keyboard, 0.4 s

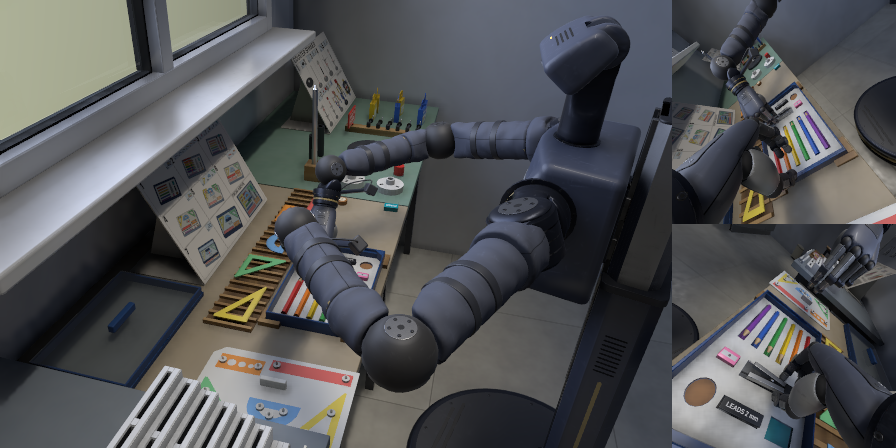R -1 788 1111, 2 100 -1, -25 -1 -97, 8, tips 16 31 124, 15 64 125, 7 44 64, -10 42 58, -22 41 52. L -11 695 903, -1 100 1, -22 0 -98, 24, tips 15 -27 124, 24 -66 125, 6 -66 125, -10 -40 66, -22 -39 59. Base. Camera 816, 2 52 85, 100 -3 0

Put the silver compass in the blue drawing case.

R> f4 x8 index -1 1 0 middle 0 0 2 ring 0 -1 2 little 0 -1 1
